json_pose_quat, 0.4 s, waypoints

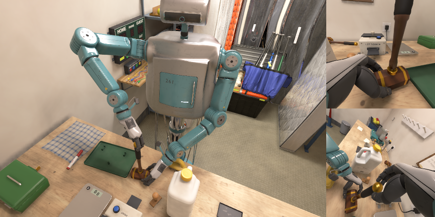R 441 -111 1189, 0 0 -100, 66 75 0, 32, tips 15 23 124, 24 70 125, 6 70 125. L 442 -83 933, 2 -67 -74, -100 -3 0, 49, tips 15 -13 124, 21 -77 126, 4 -78 125. Base. Camera 910 142 1829, -74 -20 -64, -27 96 1
{"right": {"position": [0.441, -0.111, 1.189], "rotation": [0.000, 0.350, 0.937, -0.002], "gripper": 0.032, "thumb": [0.015, 0.023, 0.124], "index": [0.024, 0.070, 0.125], "middle": [0.006, 0.070, 0.125]}, "left": {"position": [0.442, -0.083, 0.933], "rotation": [0.250, 0.670, -0.649, 0.259], "gripper": 0.049, "thumb": [0.015, -0.013, 0.124], "index": [0.021, -0.077, 0.126], "middle": [0.004, -0.078, 0.125]}, "base": [0.000, 0.000, 0.000]}

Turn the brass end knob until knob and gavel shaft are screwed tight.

{"right": {"position": [0.444, -0.110, 1.189], "rotation": [0.001, 0.162, 0.987, -0.001]}, "left": {"position": [0.441, -0.082, 0.930], "rotation": [0.250, 0.671, -0.649, 0.258], "gripper": 0.034, "thumb": [0.016, -0.049, 0.115], "index": [0.020, -0.055, 0.121], "middle": [0.005, -0.064, 0.122]}}
